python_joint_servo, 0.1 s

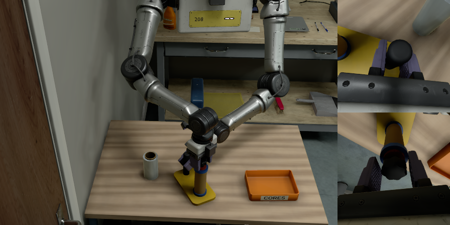R joints 61 16 -73 65 -119 86 5, 611 -99 1023, 0 0 -100, -65 76 0, 47. L joints 30 4 -64 69 -146 23 -6, 515 -145 925, 46 -72 -51, -84 -54 0, 24. Torso joints 549. Base. Camera 1683 -249 2004, -81 3 -58, 4 100 -1
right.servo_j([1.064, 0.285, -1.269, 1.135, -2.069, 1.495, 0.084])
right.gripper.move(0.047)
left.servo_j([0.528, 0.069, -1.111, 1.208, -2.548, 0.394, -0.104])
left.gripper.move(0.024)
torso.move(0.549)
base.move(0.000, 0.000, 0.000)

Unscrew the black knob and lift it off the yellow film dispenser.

right.servo_j([1.037, 0.276, -1.211, 1.137, -2.113, 1.525, 0.557])
left.servo_j([0.528, 0.069, -1.110, 1.208, -2.549, 0.396, -0.103])
left.gripper.move(0.016)
